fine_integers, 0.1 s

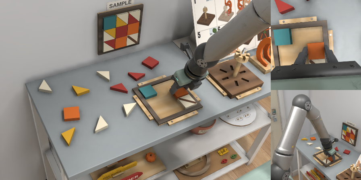R 508 84 33, 35 0 -94, -1 -100 0, 49. Camera -87 681 823, 58 -40 -70, -50 -86 8
50775,8362,3276,30905,-180,5587,4853

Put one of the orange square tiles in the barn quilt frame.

50634,8342,2976,30902,-177,5591,4268
